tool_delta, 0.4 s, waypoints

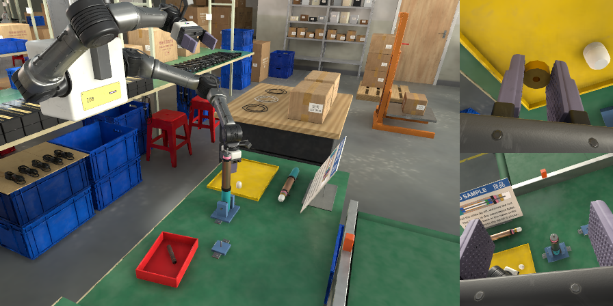R -85 135 1095, 75 42 -51, -56 0 -83, 94. L 24 692 1266, 0 100 0, 47 0 -88, 25. Base. Camera 1496, 1 44 90, 100 -3 0

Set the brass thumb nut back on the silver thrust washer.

R500500500500500500500 L481529402500500443490 B500500500
